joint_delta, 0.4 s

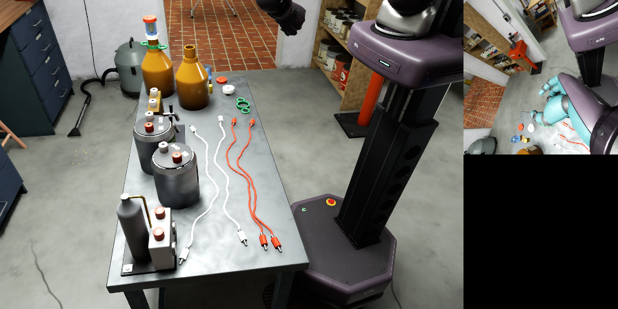R joints -10 32 -19 118 -36 74 -122, 302 -209 421, -4 -90 -43, -93 19 -32, 25, tips 15 18 125, 15 74 125, 6 43 75, -10 40 67, -22 39 60. Torso joints 896. Base. Camera 754 671 726, -24 -72 -65, -95 32 0

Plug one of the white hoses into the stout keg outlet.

R507434524490594431547487t501511498i501488498m500500498r500501498l501501498 B500500500
